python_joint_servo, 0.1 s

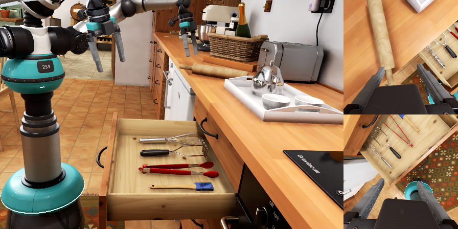R joints 125 19 -101 80 128 -81 64, 425 32 364, 5 29 -96, -9 -95 -30, 80. L joints -16 125 9 63 126 -79 -8, 408 531 365, 29 7 -95, 17 -99 -2, 80. Torso joints 87. Camera 1120 -576 543, -55 76 -35, 79 61 9
right.servo_j([2.180, 0.337, -1.771, 1.395, 2.238, -1.407, 1.124])
right.gripper.move(0.080)
left.servo_j([-0.284, 2.187, 0.156, 1.094, 2.197, -1.384, -0.134])
left.gripper.move(0.080)
torso.move(0.087)

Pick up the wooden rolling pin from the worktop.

right.servo_j([2.141, 0.368, -1.784, 1.446, 2.248, -1.216, 1.166])
left.servo_j([-0.366, 2.135, 0.182, 1.011, 2.180, -1.220, -0.134])
